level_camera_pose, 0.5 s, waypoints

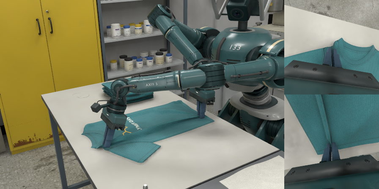R 220 533 1107, -1 100 0, -45 -1 89, 5. L -152 531 907, -31 94 -16, -46 0 89, 5. Base. Camera 1348, -2 36 93, 100 5 0
R555633527499600500455499589005 L462633477469594484454500589005 B500500500

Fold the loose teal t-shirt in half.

R555630528498600503455497589006 L462630477468593485454498589000
